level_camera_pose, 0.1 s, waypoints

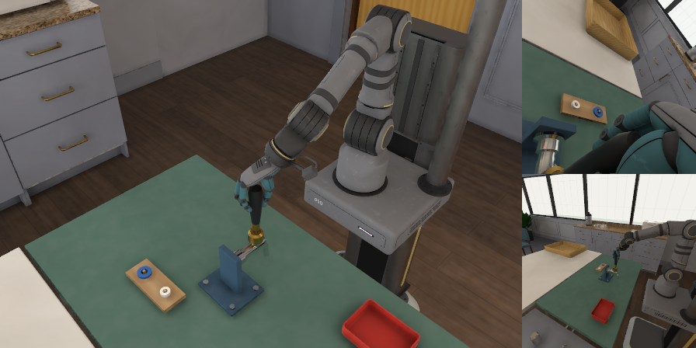R -10 685 726, 1 100 0, -99 1 -15, 19, tips 12 22 104, 22 53 106, 6 54 105. Base. Camera 899, 0 64 77, 100 0 0
R497671432501600500401501485019t500500500i500500500m500500500 B500500500

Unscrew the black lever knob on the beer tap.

R497671431500600500445500417003t503532486i496483493m499484493
